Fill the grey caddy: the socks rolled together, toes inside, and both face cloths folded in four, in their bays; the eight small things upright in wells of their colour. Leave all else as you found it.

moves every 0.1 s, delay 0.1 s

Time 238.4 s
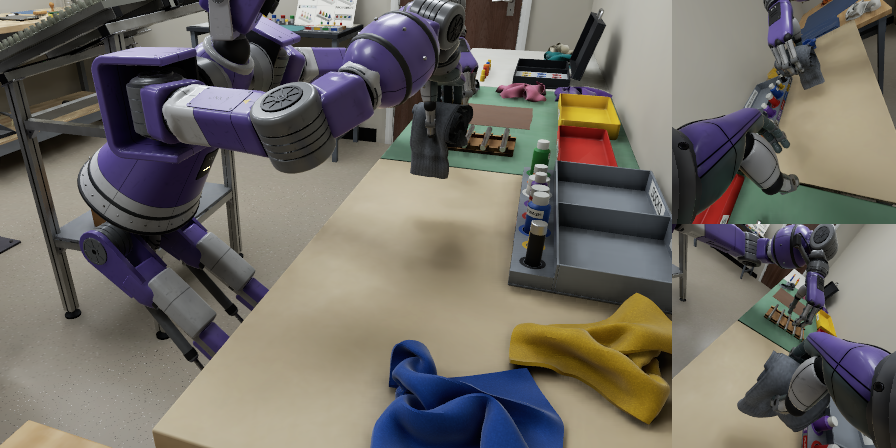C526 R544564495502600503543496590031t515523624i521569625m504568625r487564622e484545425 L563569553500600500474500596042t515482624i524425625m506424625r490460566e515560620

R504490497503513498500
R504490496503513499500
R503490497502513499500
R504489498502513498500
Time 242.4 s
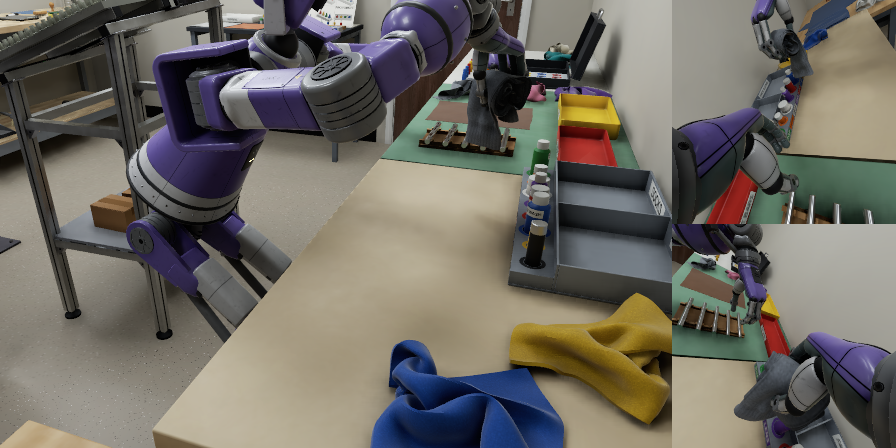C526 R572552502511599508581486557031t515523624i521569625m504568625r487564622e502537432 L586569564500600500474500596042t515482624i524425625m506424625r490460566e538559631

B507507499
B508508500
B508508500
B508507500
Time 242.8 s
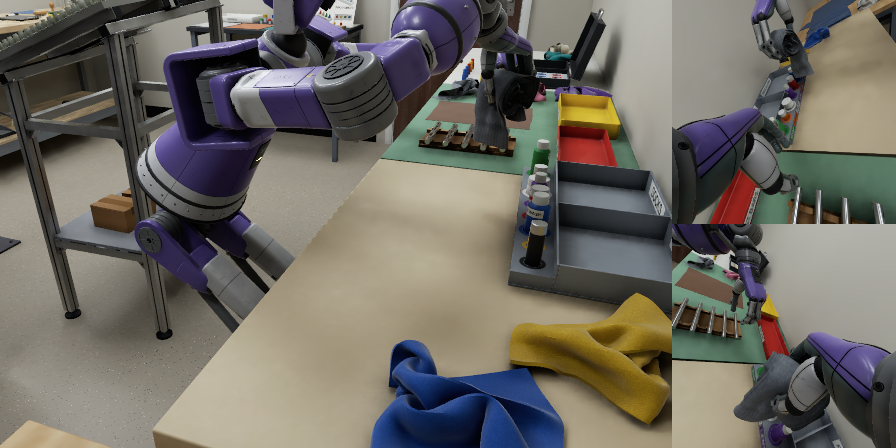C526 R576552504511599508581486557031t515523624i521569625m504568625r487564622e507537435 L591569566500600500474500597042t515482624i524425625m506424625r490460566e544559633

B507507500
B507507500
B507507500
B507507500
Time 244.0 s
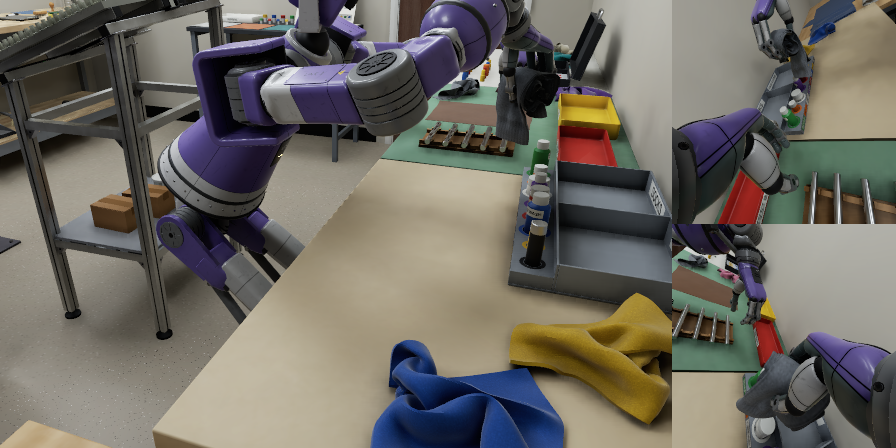C526 R587552509511599508581486557031t515523624i521569625m504568625r487564622e516537439 L601569570500600500474500597042t515482624i524425625m506424625r490460566e553559638

B502502500
B502502500
hold
hold
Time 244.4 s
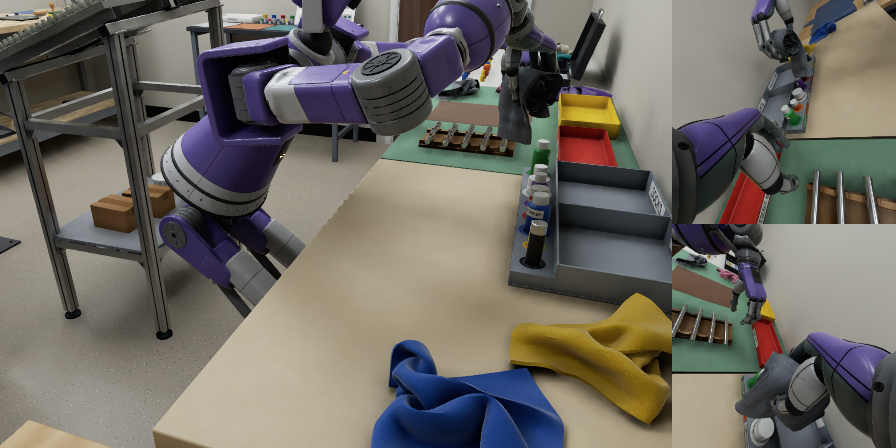C526 R588552510511599508581486557031t515523624i521569625m504568625r487564622e518537440 L603569571500600500474500597042t515482624i524425625m506424625r490460566e555559638

hold
hold
hold
hold
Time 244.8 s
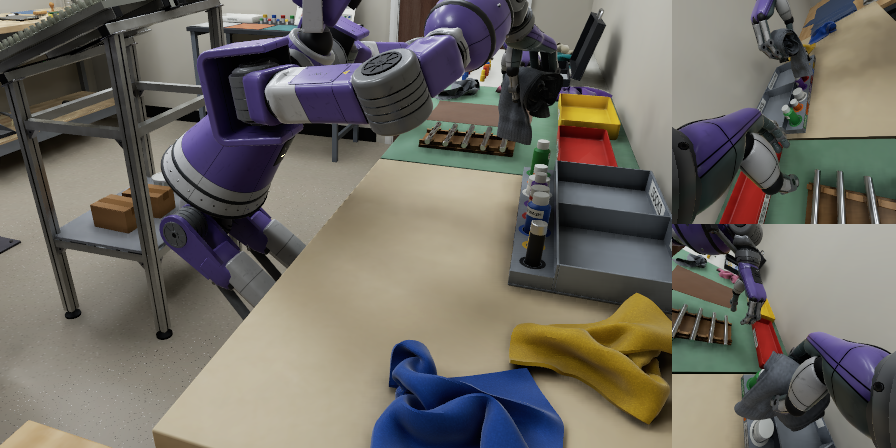C526 R588552510511599508581486557031t515523624i521569625m504568625r487564622e518537440 L603569571500600500474500597042t515482624i524425625m506424625r490460566e555559638

hold
hold
hold
hold
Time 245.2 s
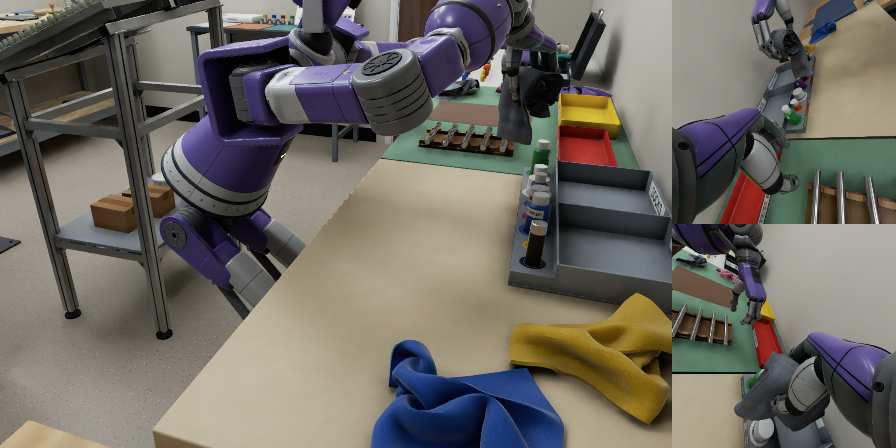C526 R588552510511599508581486557031t515523624i521569625m504568625r487564622e518537440 L603569571500600500474500597042t515482624i524425625m506424625r490460566e555559638

hold
hold
hold
hold
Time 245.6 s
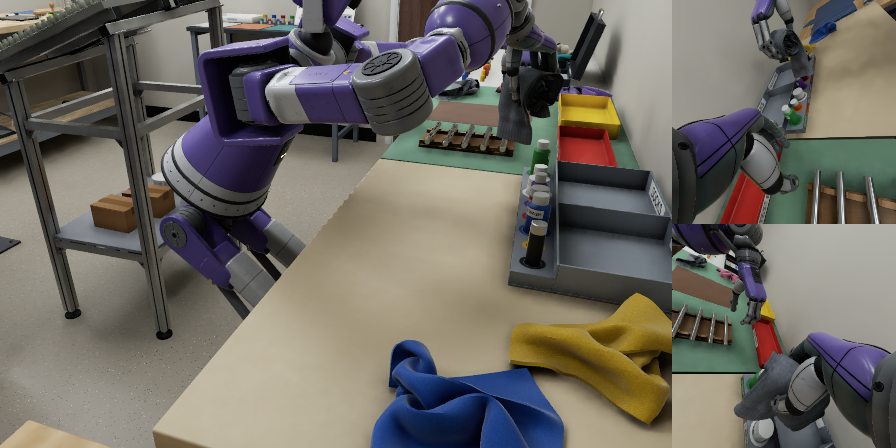C526 R588552510511599508581486557031t515523624i521569625m504568625r487564622e518537440 L603569571500600500474500597042t515482624i524425625m506424625r490460566e555559638

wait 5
R503500499
R506500498
R510501497500501500500
R514501497500502499500
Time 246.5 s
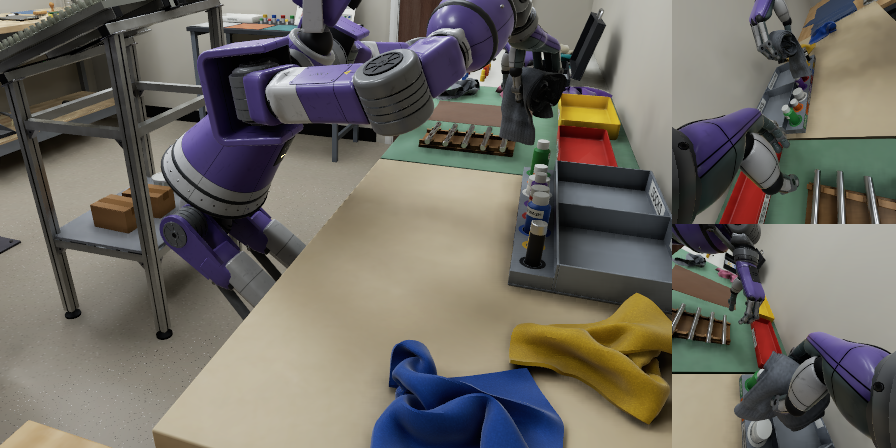C526 R590553509511599508581486557031t515523624i521569625m504568625r487564622e518537440 L603569571500600500474500597042t515482624i524425625m506424625r490460566e555559638

R518501496
R521500494501502499500
R521500494501502499500
R520501494500502499500
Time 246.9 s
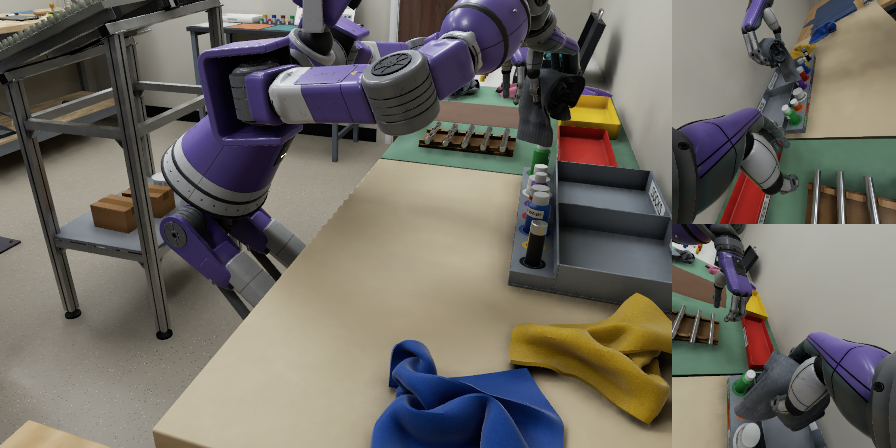C526 R598553507513599509583485554031t515523624i521569625m504568625r487564622e521538443 L603569571500600500474500597042t515482624i524425625m506424625r490460566e555559638

R520501495500502499500
R521501494500502499500
R521501494501502498500
R521501494501502498500
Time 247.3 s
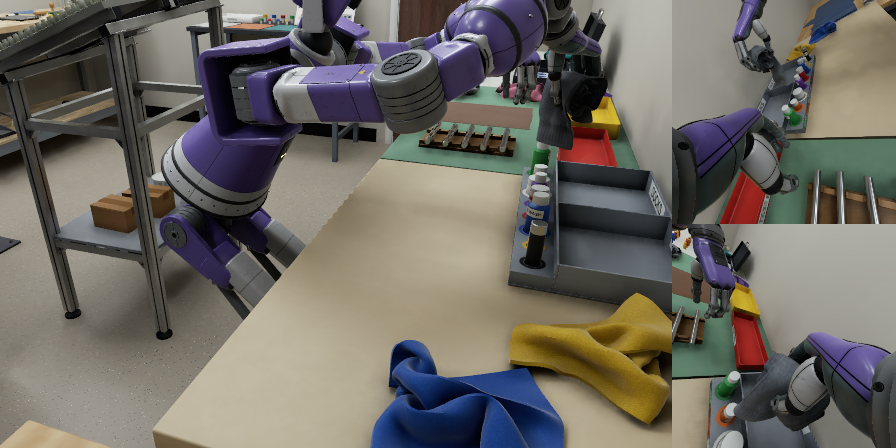C526 R609553504514599509584483552031t515523624i521569625m504568625r487564622e525539448 L603569571500600500474500597042t515482624i524425625m506424625r490460566e555559638

R521501494500502499500e507496510
R521500494500502499500
R521500495500502499500
R521500495500502499500
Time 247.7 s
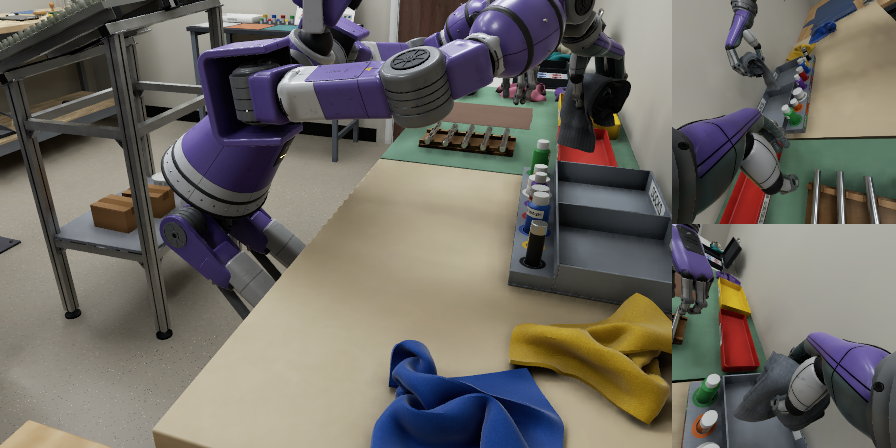C526 R617554502515598509585482550031t515523624i521569625m504568625r487564622e528538451 L603569571500600500474500597042t515482624i524425625m506424625r490460566e555560638

R521501494501502498500
R521501494501503498500
R521502494
R520503495500502499500
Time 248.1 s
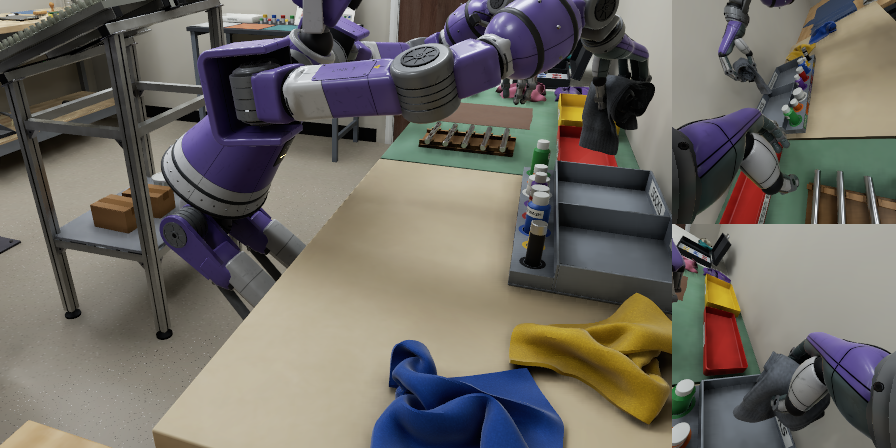C526 R626554499517598510586480547031t515523624i521569625m504568625r487564622e532538458 L603569571500600500474500597042t515482624i524425625m506424625r490460566e555560638

R518508496
R516513497500502498500
R511517499
R507520501
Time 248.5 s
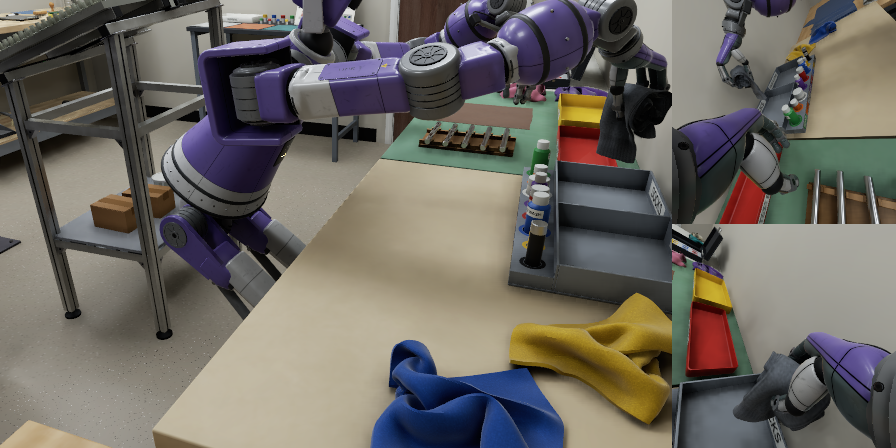C526 R634558498519598510587479544031t515523624i521569625m504568625r487564622e536538465 L603569571500600500474500597042t515482624i524425625m506424625r490460566e555560638

R505521501500500499500
R504521501
R504522501501500499500
R504522502
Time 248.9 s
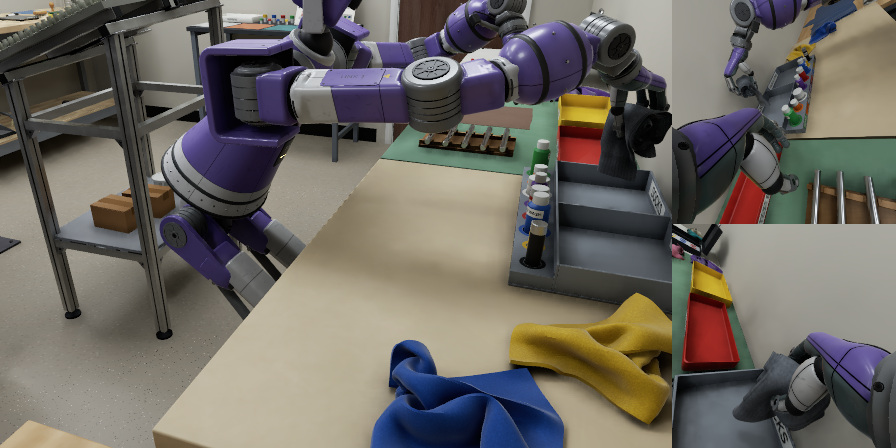C526 R636569498520597510587477544031t515523624i521569625m504568625r487564622e537545465 L603569571500600500474500597042t515482624i524425625m506424625r490460566e555560638

R504521502e499509500
R504521502500500499500e500508500
R502522500
R500522499500500500500
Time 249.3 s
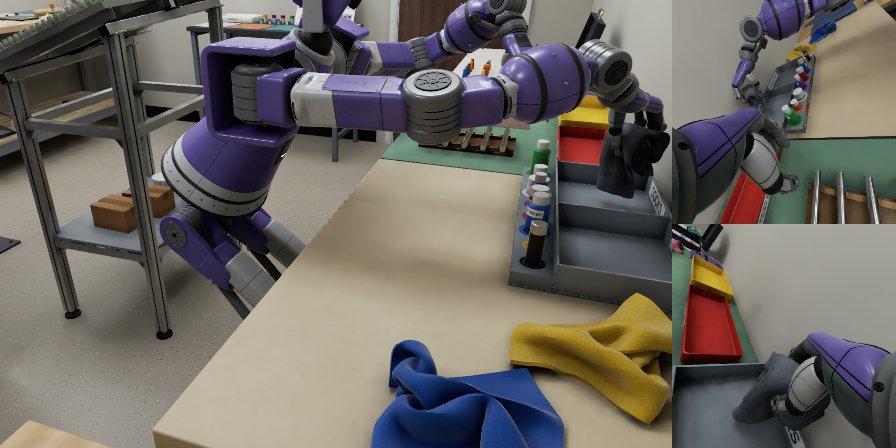C526 R638577499521597511586476544031t515523624i521569625m504568625r487564622e537548466 L603569571500600500474500597042t515482624i524425625m506424625r490460566e555559638

R495520497499500502500
R491518495499500503500
R488516493498500503500
R486515492498500504500
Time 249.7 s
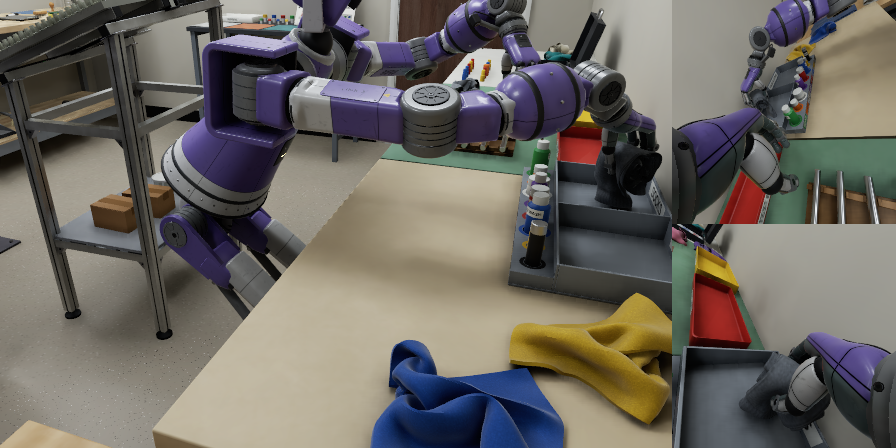C526 R634587497518598509587480545031t515523624i521569625m504568625r487564622e535554461 L603569571500600500474500597042t515482624i524425625m506424625r490460566e555559638

R486513493497500506500
R487513493497500507500
R489511494497500507500
R491510495497500507500
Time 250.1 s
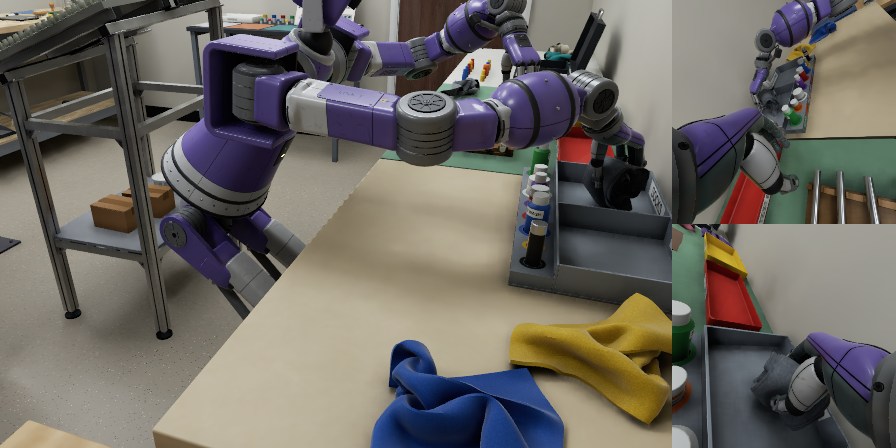C526 R629592494510599505589489545031t515523624i521569625m504568625r487564622e533555458 L603569571500600500474500597042t515482624i524425625m506424625r490460566e555559638

R494506497497500505500
R496504498498500503500
R498502499
hold
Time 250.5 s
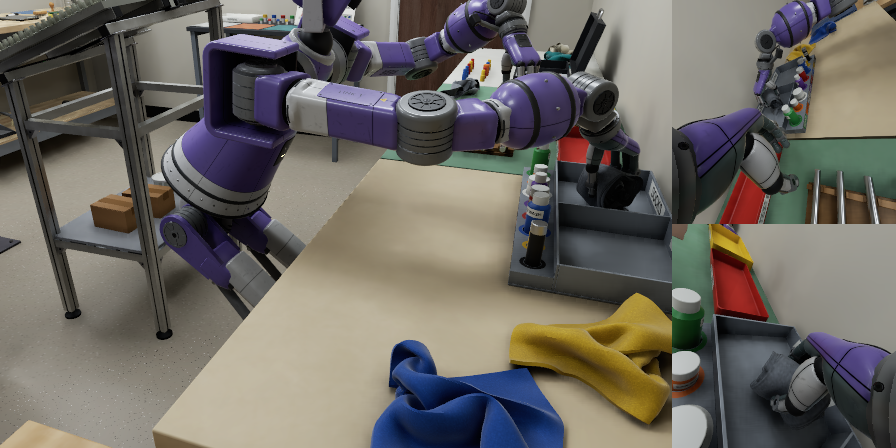C526 R626595492504600502589496545031t515523624i521569625m504568625r487564622e533555458 L603569571500600500474500597042t515482624i524425625m506424625r490460566e555559638

hold
hold
R499501500500500501500
R499502500499500502500
R498503499499500502500
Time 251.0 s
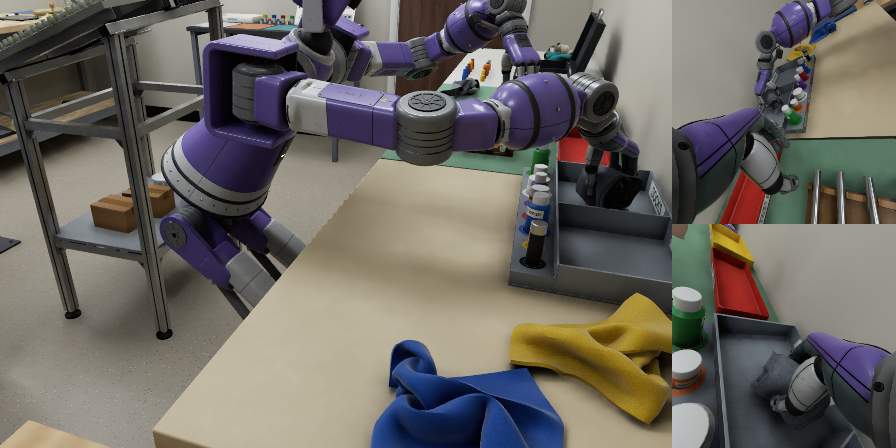C526 R626595492502600501589498545031t515523624i521569625m504568625r487564622e533555459 L603569571500600500474500597042t515482624i524425625m506424625r490460566e555559638

R497503499498500503500
R497505498498500505500
R497505499497500505500
R499504499497500505500
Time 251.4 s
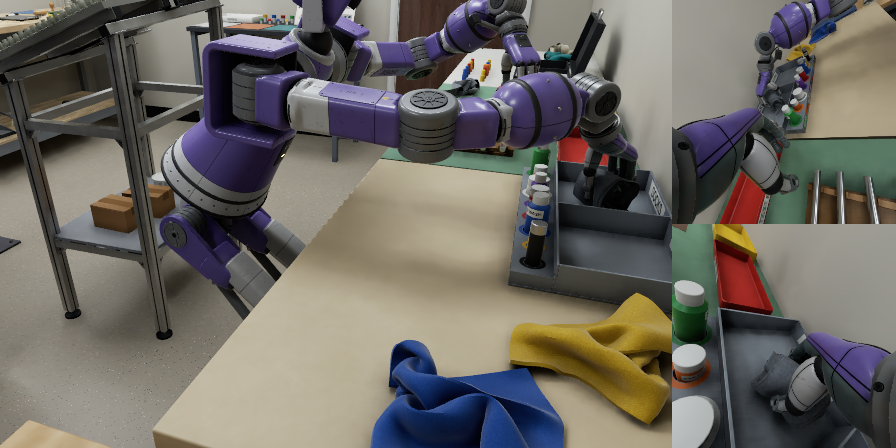C526 R624597491497600499589504545031t515523624i521569625m504568625r487564622e534555460 L603569571500600500474500597042t515482624i524425625m506424625r490460566e555559638

R500503499497500506500
R501503501497500507500
R501503501496500506500
R501502501497500505500
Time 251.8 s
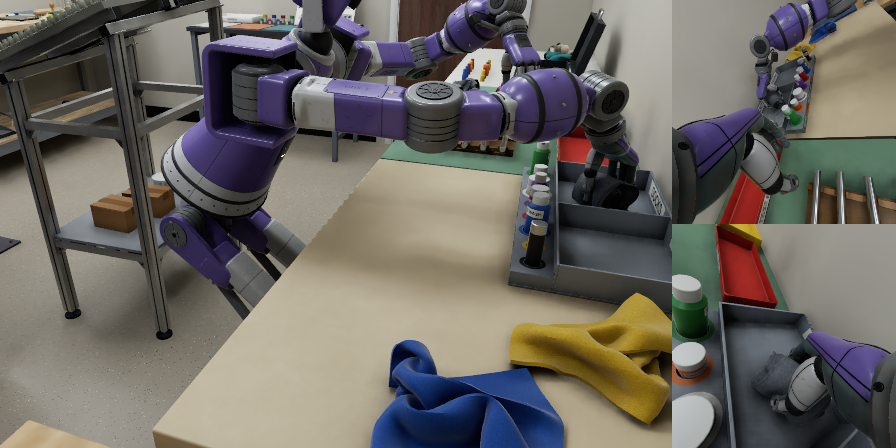C526 R624599491487599494588514545031t515523624i521569625m504568625r487564622e537553467 L603569571500600500474500597042t515482624i524425625m506424625r490460566e555559638

R501501500497500504500
R501501500498500503500
R500501500499500502500
hold
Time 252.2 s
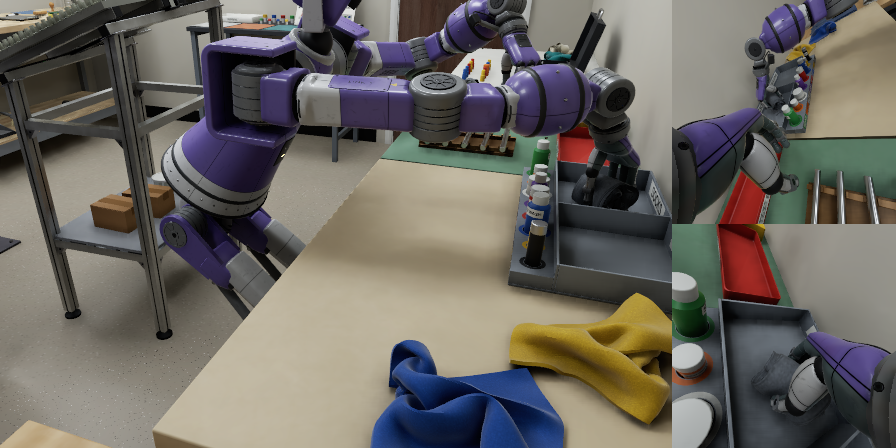C526 R624599491482598491587520545031t515523624i521569625m504568625r487564622e540551474 L603569571500600500474500597042t515482624i524425625m506424625r490460566e555559638

R500500500
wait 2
Rt500498501i500502501m500503501r500503500
Rt500488502i500513502m500513502r500515502
Rt500477501i500524501m500524501r500527501
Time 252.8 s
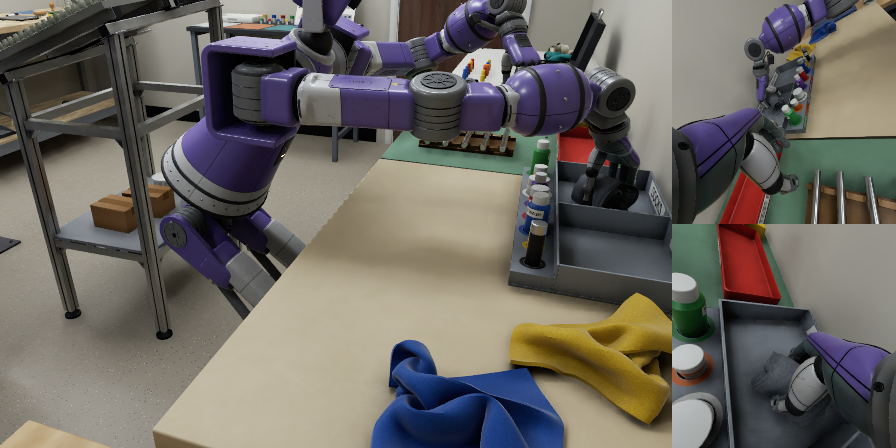C526 R624599491481598491587521545032t515522625i521570626m504569625r487564622e540551475 L603569571500600500474500597042t515482624i524425625m506424625r490460566e555559638

Rt500476499i500525499m500521500r500529499
Rm500516498
Ri500508498m500510498r500509498
Rm500507499
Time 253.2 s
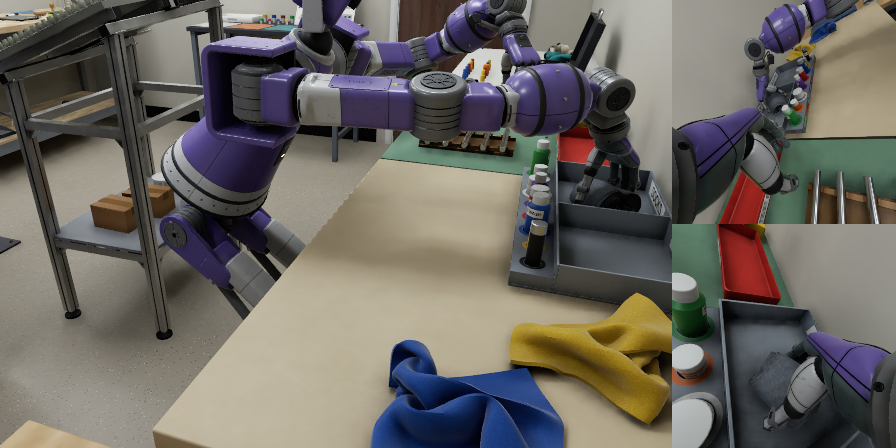C526 R624599491481598491587521544085t515496625i521598626m504595625r487597622e540551475 L603569571500600500474500597042t515482624i524425625m506424625r490460566e555559638

Ri500501500m500504500r500501500
Ri500499500m500500501
Rm500499500
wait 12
R501499500501500499500t500495499i500503500m500505500r500506500
R501497500501500498500m500506500
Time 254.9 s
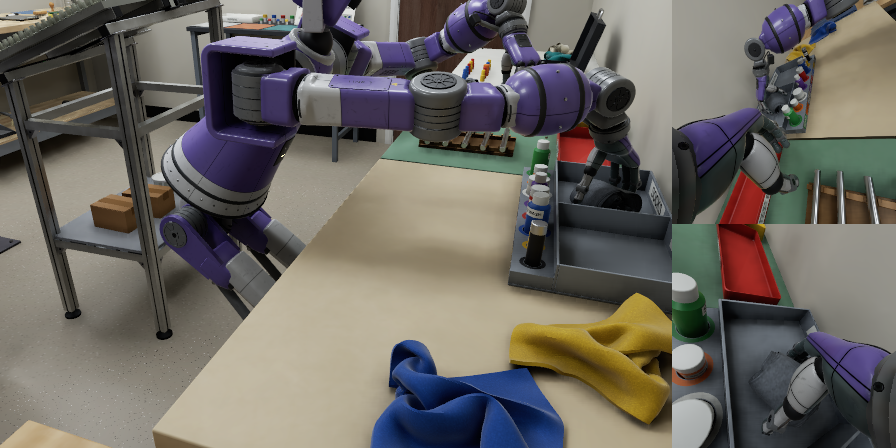C526 R624599491482598491587520545091t515494624i521599625m504600625r487600622e540551475 L603569571500600500474500597042t515482624i524425625m506424625r490460566e555559638

R502495501502500496500i500504500
R502493501503500494500t500498500i500503500
R501486500504499492500i500502500
R501477500505499491500e490494475
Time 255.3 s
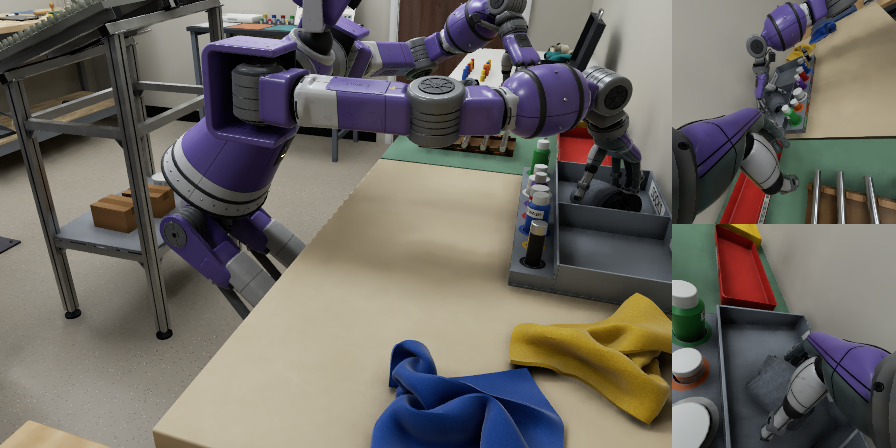C526 R625596492489599494588512545096t515489623i521604625m504604625r487605622e538551470 L603569571500600500474500597042t515482624i524425625m506424625r490460566e555559638

R499470500505500491500
R496465499505501492500
R492464497504501493500
R490464495503502494500
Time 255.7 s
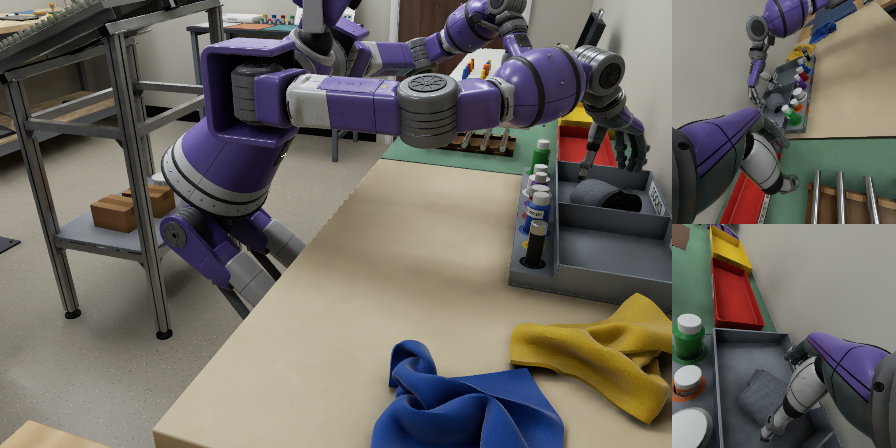C526 R625583492502600501589497545096t515490624i521604625m504604625r487605622e534548459 L603569571500600500474500597042t515482624i524425625m506424625r490460566e555560638

R488465494503502495500
R485465493503502496500
R481470490503503498500
R477473486504504499500e479488476
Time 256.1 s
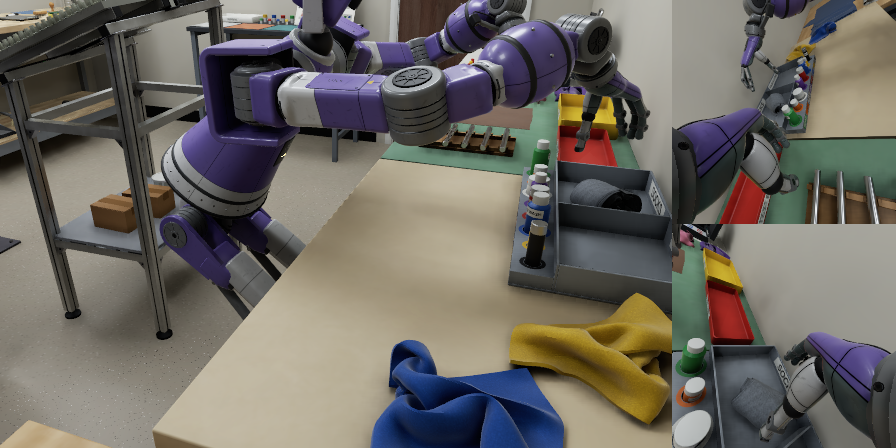C526 R617566488510599505590488541096t515490624i521604625m504604625r487605622e526543448 L603569571500600500474500597042t515482624i524425625m506424625r490460566e555560638

R472482483505504500500e475492473
R469488481505505501500e474500473
R468493479506505502500e473504474
R469496479506505503500
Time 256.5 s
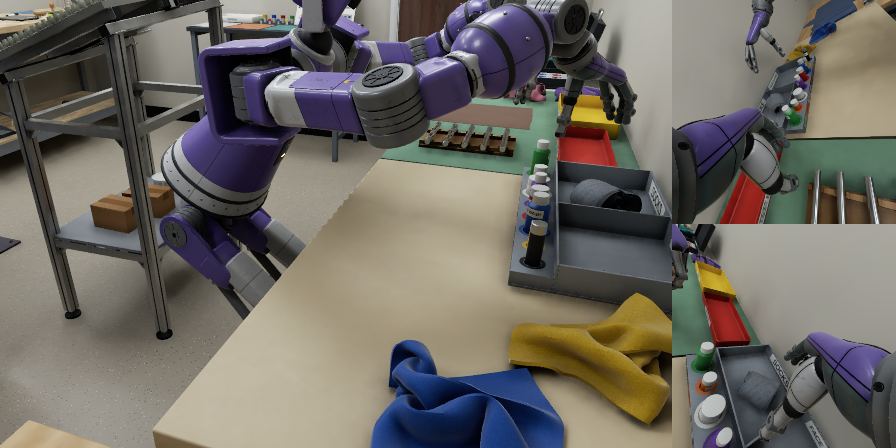C526 R606560482511599511593486534096t515490624i521604625m504604625r487605622e517541438 L603569571500600500474500597042t515482624i524425625m506424625r490460566e555559638

R468495479506505504500
R468496480506504503500
R468497479506504503500
R468496478505505503500
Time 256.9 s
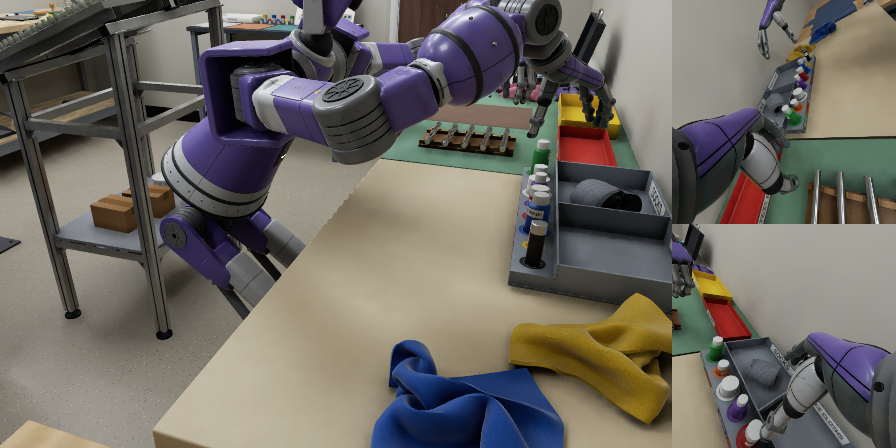C526 R590557472508598520596487525096t515490624i521604625m504604625r487605622e501544427 L603569571500600500474500597042t515482624i524425625m506424625r490460566e555560638

R467496478505505503500
R468495479506505503500e468501487
R469496480506504503500e468500489
R471496481505504503500e469500491
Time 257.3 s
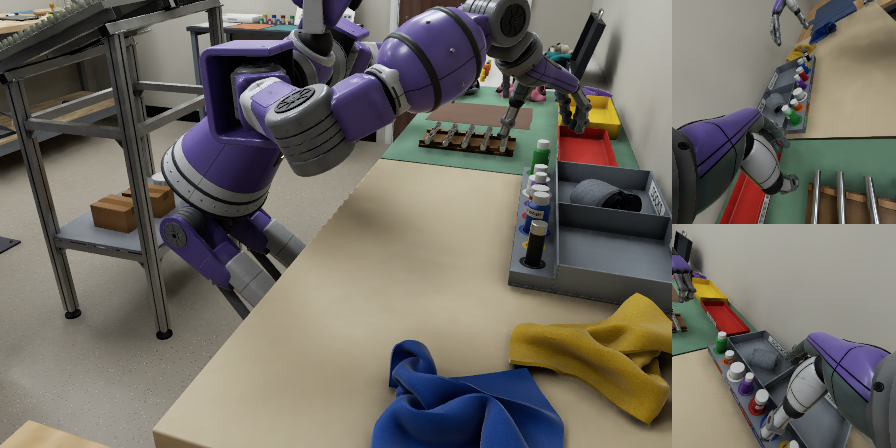C526 R578556464507596527598488517096t515490624i521604625m504604625r487605622e490545422 L603569571500600500474500597042t515482624i524425625m506424625r490460566e555560638

R474497483504504503500
R478497486504503502500
R483498489503502502500
R487499491502502502500
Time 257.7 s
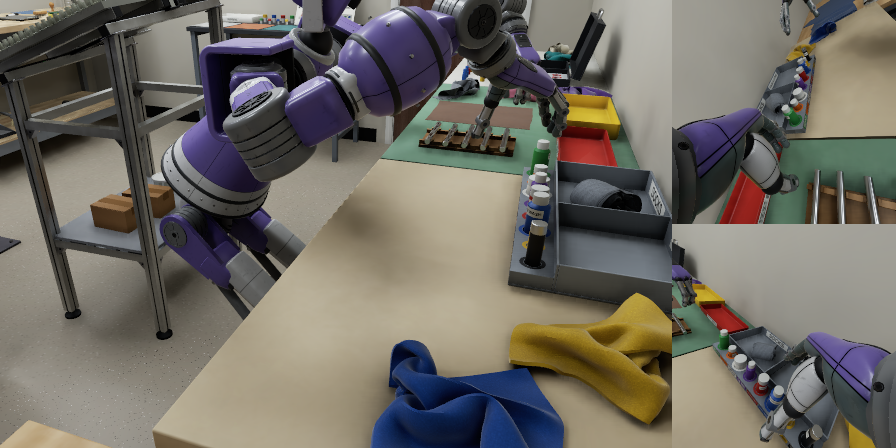C526 R567554457506594533599490511096t515490624i521604625m504604625r487605622e477545418 L603569571500600500474500597042t515482624i524425625m506424625r490460566e555559638

R491499494502502501500
R494499496
R497499498
hold
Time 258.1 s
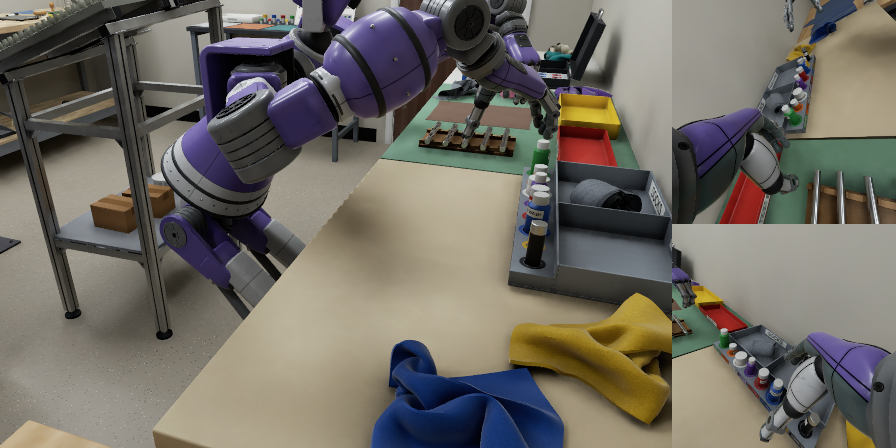C526 R563554455505594535599491509096t515490624i521604625m504604625r487605622e473546418 L603569571500600500474500597042t515482624i524425625m506424625r490460566e555559638

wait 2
B500499500
B499496500
B499493500
B499491500
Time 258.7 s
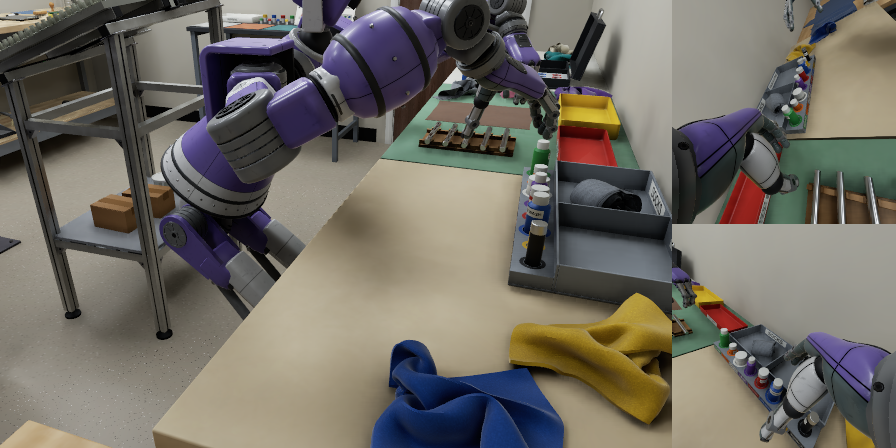C526 R562554454505594534599491509096t515490624i521604625m504604625r487605622e472546416 L602569570500600500474500597042t515482624i524425625m506424625r490460566e554559637

B498488500
B497485500
B497483500
B497481500
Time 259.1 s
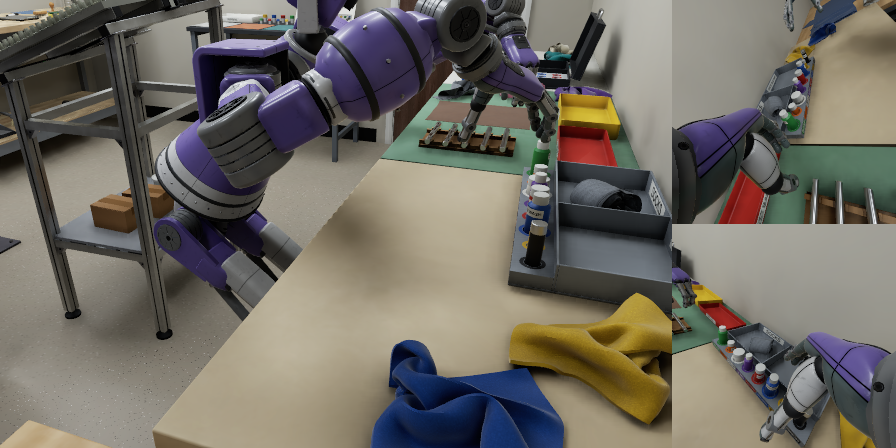C526 R559554449505594534599491509096t515490624i521604625m504604625r487605622e469546411 L599569565500600500474500597042t515482624i524425625m506424625r490460566e551559631

B497478500
B496476500
B496474500
B495472499
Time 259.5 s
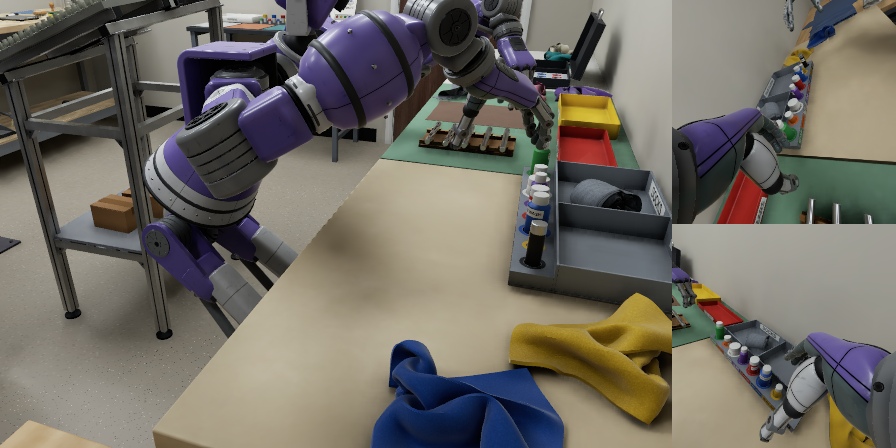C526 R555554441505594534599491509096t515490624i521604625m504604625r487605622e465546404 L595569558500600500474500597042t515482624i524425625m506424625r490460566e547559625

B495470499
B495468500
B495467500
B494465500
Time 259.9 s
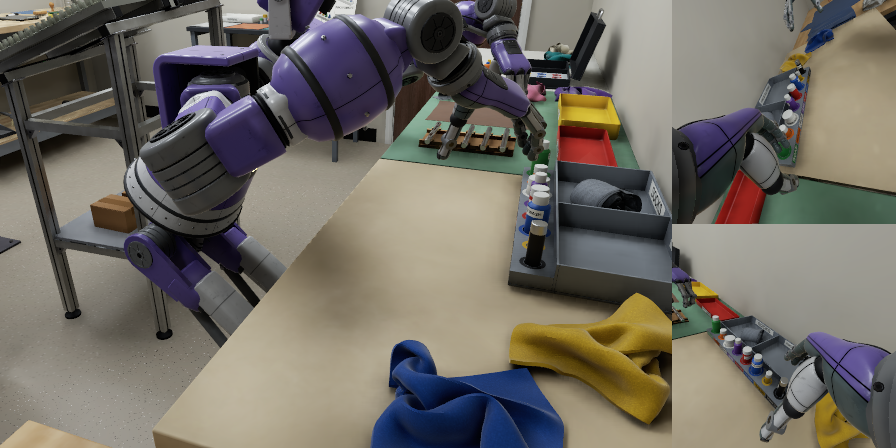C526 R549554429505594534599491509096t515490624i521604625m504604625r487605622e459546393 L589569546500600500474500597042t515482624i524425625m506424625r490460566e541559613

B494465500
B494463500
B494462500
B494461500
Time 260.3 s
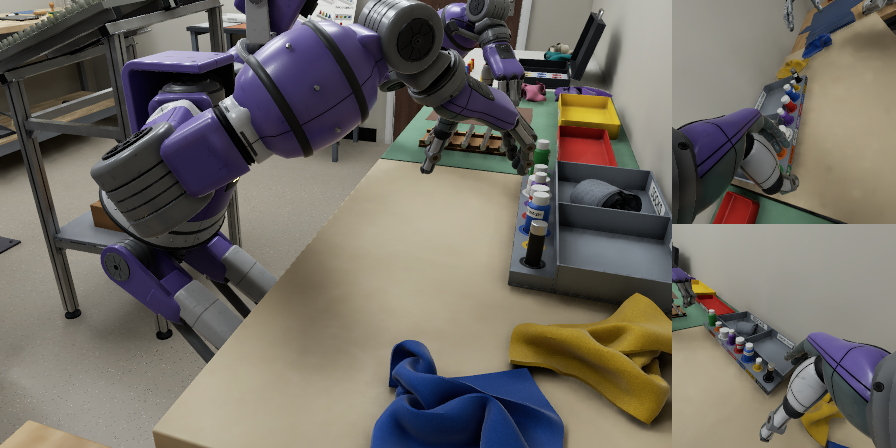C526 R541554416505594534599491509096t515490624i521604625m504604625r487605622e451546379 L581569532500600500474500597042t515482624i524425625m506424625r490460566e533559599

B494461500
B494462499
B494461499
B494460500
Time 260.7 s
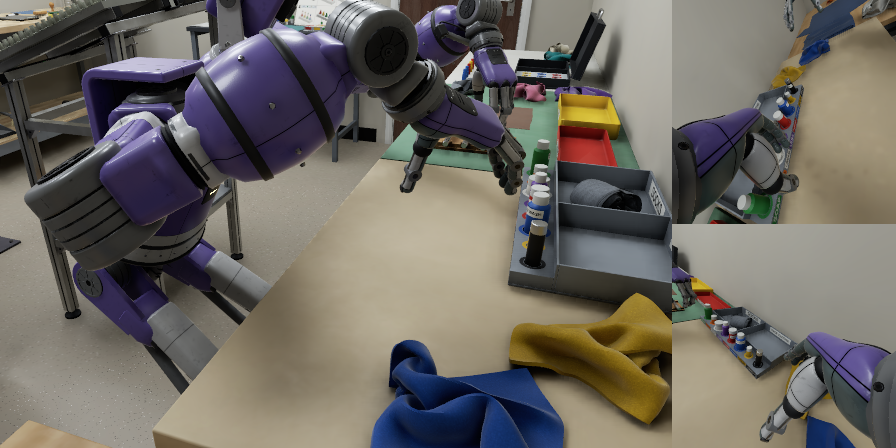C526 R533554400505594534599491509096t515490624i521604625m504604625r487605622e442546364 L573569517500600500474500597042t515482624i524425625m506424625r490460566e525559584

B493460500
B493461500
B494462500
B494463500
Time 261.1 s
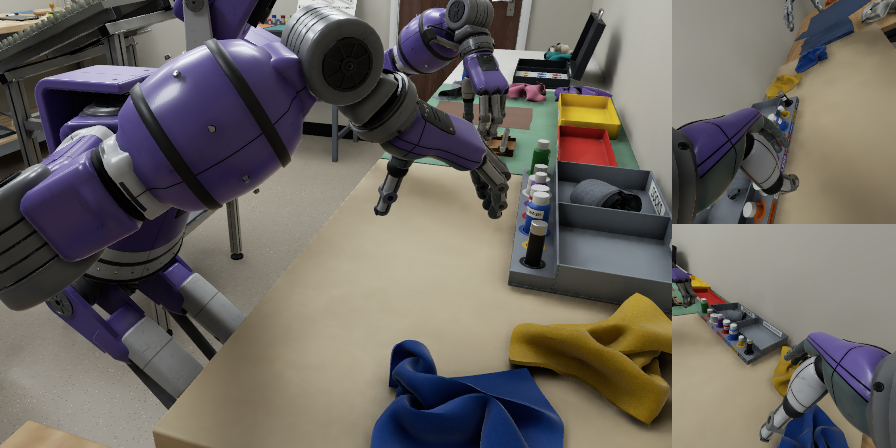C526 R524554385505594534599491509096t515490624i521604625m504604625r487605622e433546348 L564569501500600500474500597042t515482624i524425625m506424625r490460566e516559568

B494464500
B495465500
B495466499
B495468499
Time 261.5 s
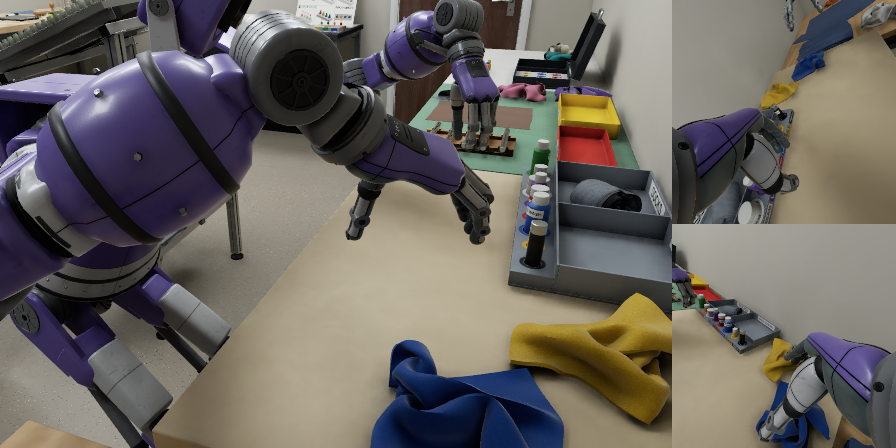C526 R516554371505594534599491509096t515490624i521604625m504604625r487605622e426546334 L556569487500600500474500597042t515482624i524425625m506424625r490460566e509559554

B495470500
B495472500
B496474500
B496476500
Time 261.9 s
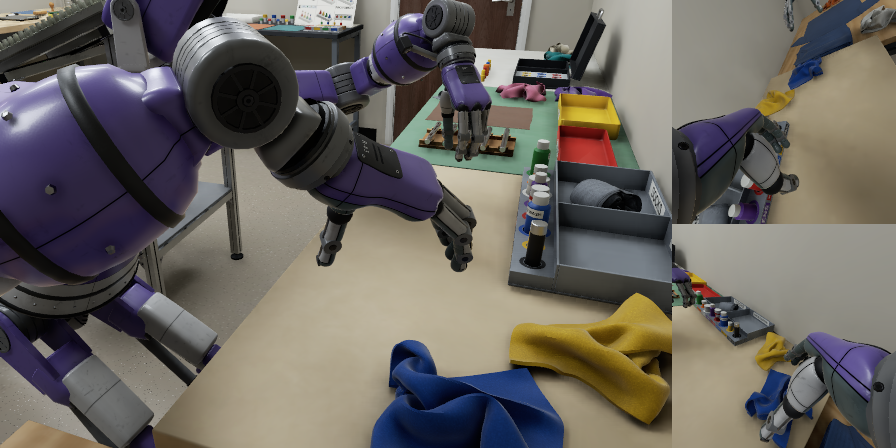C526 R509554358505594535599491509096t515490624i521604625m504604625r487605622e419546322 L549569474500600500474500597042t515482624i524425625m506424625r490460566e502559542

B496477500
B497479500
B497482500
B497485500
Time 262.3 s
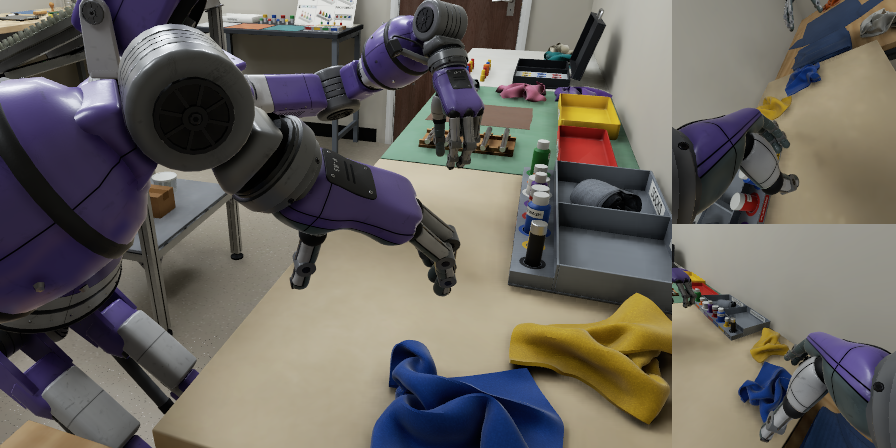C526 R504554349505594535599491509096t515490624i521604625m504604625r487605622e414546313 L544569465500600500474500597042t515482624i524425625m506424625r490460566e497559533

B498488500
B499490500
B499493500
B499495500
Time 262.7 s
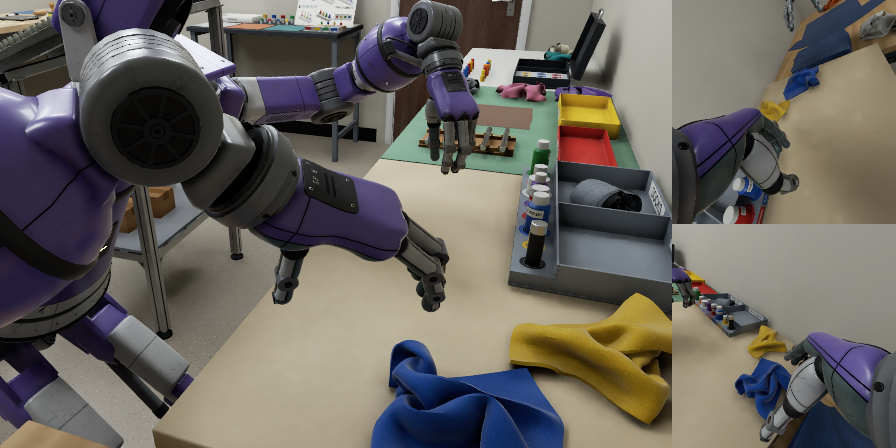C526 R501554344505594535599491509096t515490624i521604625m504604625r487605622e411546308 L542569460500600500474500597042t515482624i524425625m506424625r490460566e494559528

hold
hold
hold
L501501495500501500500t500499500i500501500m500501500
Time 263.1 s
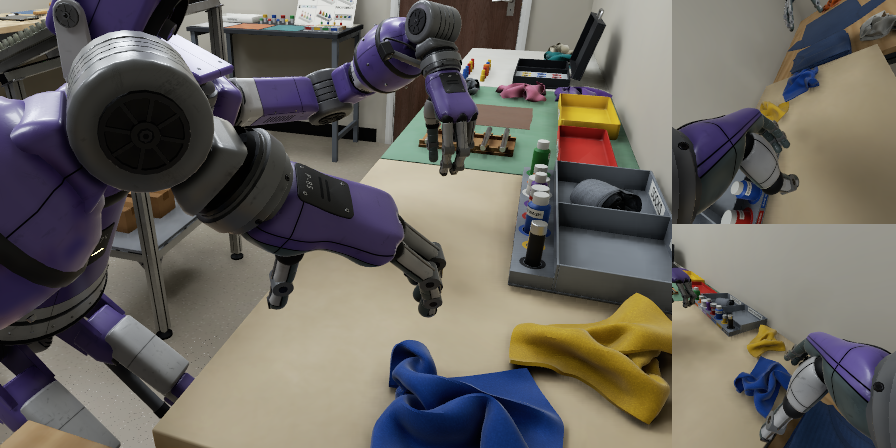C526 R501554343505594534599491509096t515490624i521604625m504604625r487605622e410546307 L541569459500600500474500597042t515482624i524425625m506424625r490460566e493559527

L501502489500502500500t500496500i500504500m500505500
L501503482500503500500
L502505475500504500500t500496500i500504500m500505500
L503506467499505500500t500499500i500501500m500501500
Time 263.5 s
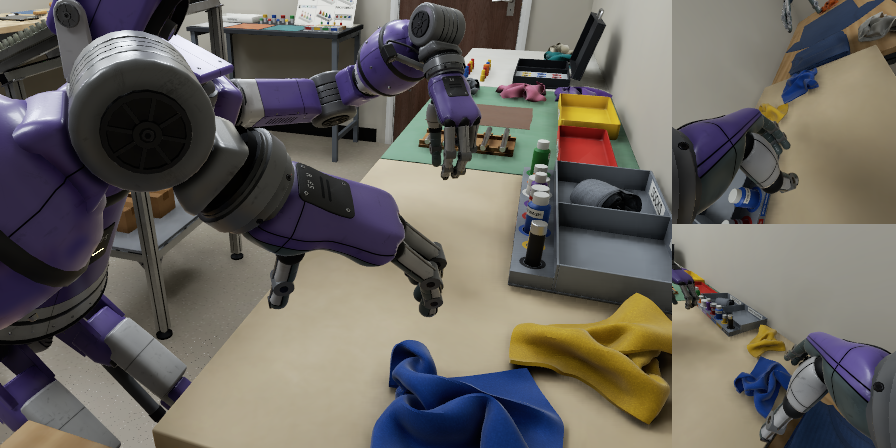C526 R501554343505594534599491509096t515490624i521604625m504604625r487605622e410546307 L541570453500600500478500598034t515478624i523428625m506429625r490460566e498561521

L503507461499506500500t500490498i500504499m500504498r500500498
L504508458500506500500t500501500i500499500m499500500r499500500
L504508457500506500500t500493499i500504500m500504500r500500499
L504509455499507499500t500503501i500500501m500499501r500500501
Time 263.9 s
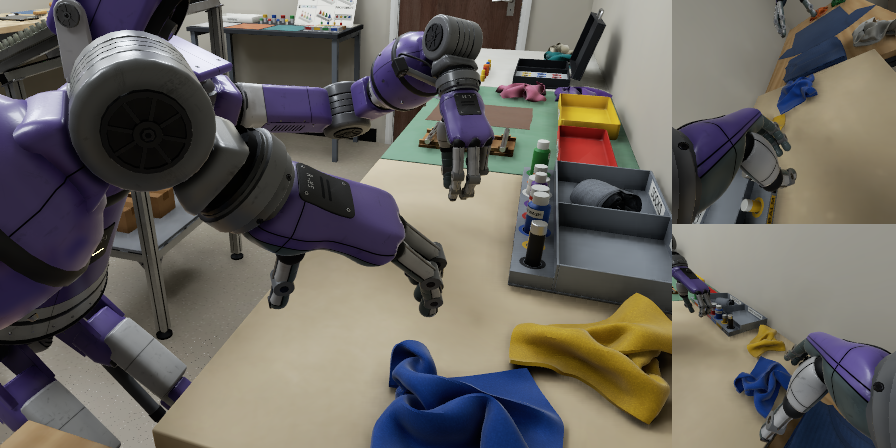C526 R501554343505594534599491509096t515490624i521604625m504604625r487605622e410546307 L543573436499600500487500599028t515474623i524430625m506431624r490460565e505563507

L504509455499507499500t500496500i500502500m500501500
L504508456499507500500t500503501i500499500m500498500
L503508457499507500500i500499500
L503508457499507499500e508497465
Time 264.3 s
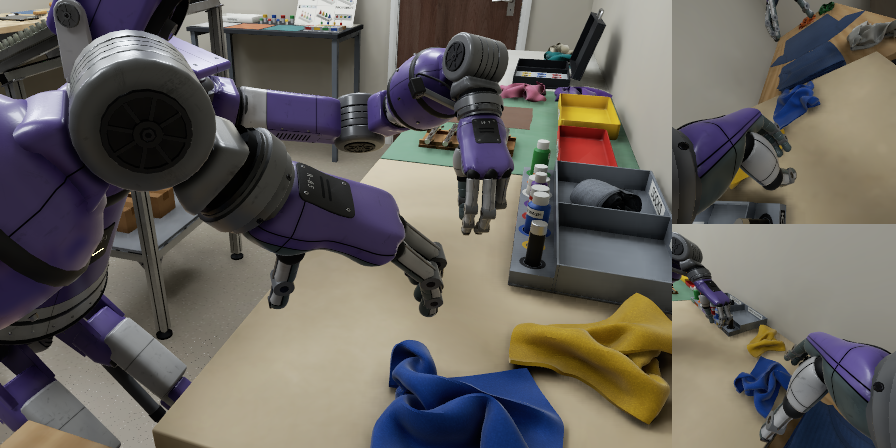C526 R501554343505594534599491509096t515490624i521604625m504604625r487605622e410546307 L545576418499600499496501600025t515473624i523432625m506432625r490460566e510564495

L504508456499507499500
L504508457499506499500
L504509455499506500500
L504508457499507500500
